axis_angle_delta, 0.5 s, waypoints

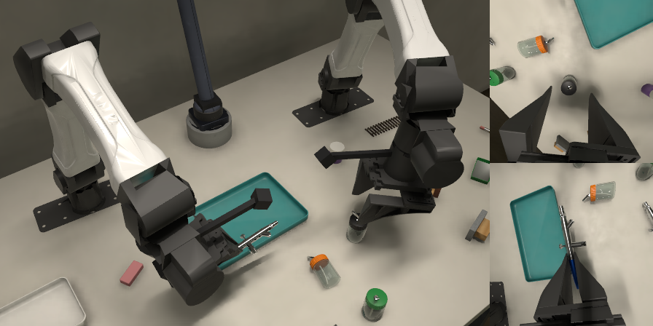R 359 -130 89, -14 45 -88, 99 6 -13, 10. L 384 101 85, -3 -11 -99, -85 53 -3, 66. Camera 775 -341 739, -62 35 -70, 49 87 -1

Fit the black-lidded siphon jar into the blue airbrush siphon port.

right position: 0.0 0.0 0.0; rotation: -0.43 0.84 0.33 0.1; gripper: 0.0
left position: -0.2 0.1 0.0; rotation: -0.30 0.46 0.83 2.1
